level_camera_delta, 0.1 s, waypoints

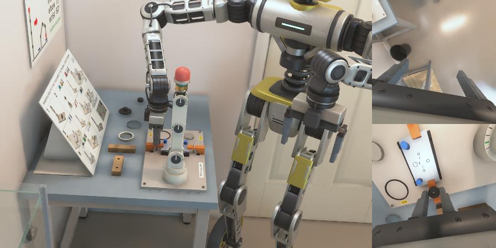R -36 875 1349, 0 100 0, -5 0 -100, 26. L 335 583 905, 0 100 0, 84 0 -55, 110. Base. Camera 936, 4 51 86, 100 -8 0

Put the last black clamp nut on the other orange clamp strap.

R500500501500556500487 L500500500 B500500500
